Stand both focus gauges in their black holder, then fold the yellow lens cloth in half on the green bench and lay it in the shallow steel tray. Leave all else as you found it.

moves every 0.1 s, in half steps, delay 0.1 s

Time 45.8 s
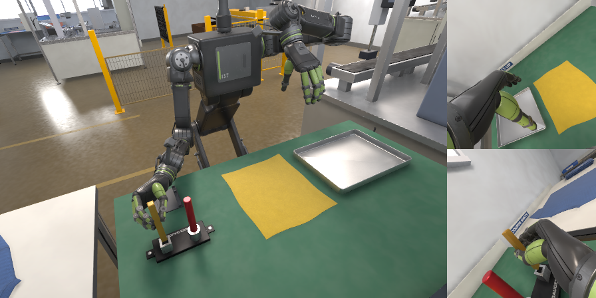C535 R450609342547517413415481451009t516534624i520559625m504557625r487554621l472554609e446630468 L549567417500600501457499590096t515512623i521394624m504394625r487393622l472396602e599537484

R502504502
hold
hold
hold
R501496504498502500500
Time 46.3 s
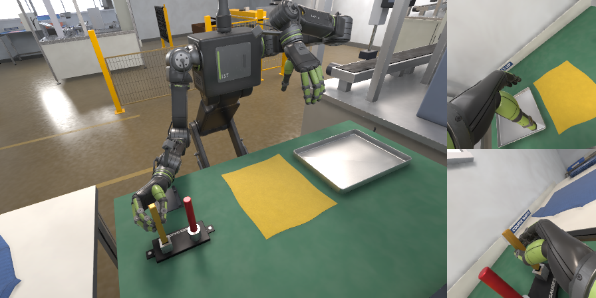C535 R451610342549518415417480448009t516534624i520559625m504557625r487554621l472554609e442629468 L549567417500600501457499590096t515512623i521394624m504394625r487393622l472396602e599537484

R503496504498508500500
R503496506500514498500
R503496506500516498500
R503500506500514500500
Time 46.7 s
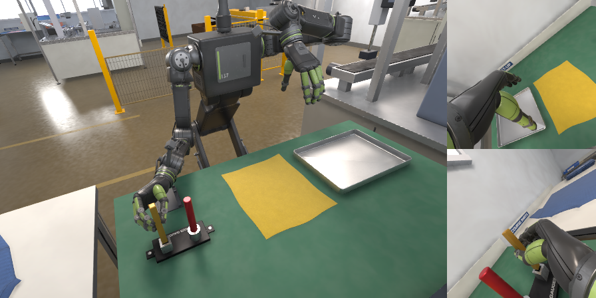C535 R451610342545517412414480453009t516534624i520559625m504557625r487554621l472554609e449630469 L549567417500600501457499590096t515512623i521394624m504394625r487393622l472396602e599537484

R503504504500508500500
R503506504500504500500
R500506502
R500506502t498524490i500486495m501491496
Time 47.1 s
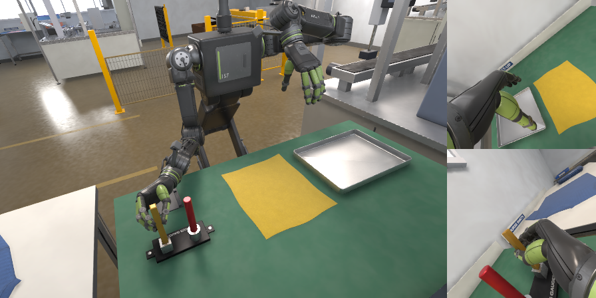C535 R451612343538517409411481459009t515534624i520559625m504557625r487554621l472554609e457630469 L549567417500600501457499590096t515512623i521394624m504394625r487393622l472396602e599537484

R500506502
R501508504
R501508504
R500508502
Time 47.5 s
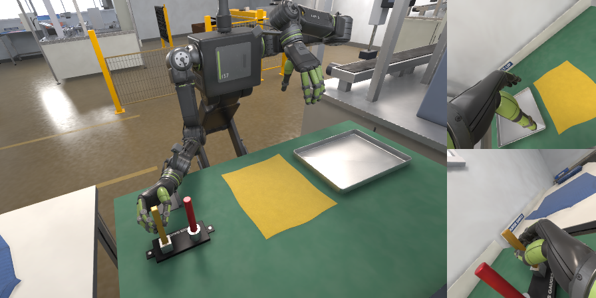C535 R451614343538517409411481459009t515534624i521559625m504557625r487554621l472554609e459630470 L549567417500600501457499590096t515512623i521394624m504394625r487393622l472396602e599537484

R500506502
R500506502
R500506502
R500508502
